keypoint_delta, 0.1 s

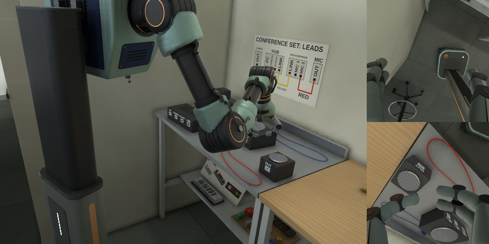R 306 436 922, 17 98 11, -95 14 29, 24, tips 0 -21 130, 12 20 130, -12 20 130. L -311 333 1342, 0 100 0, 77 0 -63, 126, tips 0 75 145, 12 -74 147, -12 -74 147. Base. Camera 608, 1 39 92, 100 -3 0

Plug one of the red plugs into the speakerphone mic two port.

R500500500504499499495500502t500500500i500500500m500500500 L500500500500500501500500501 B498488569
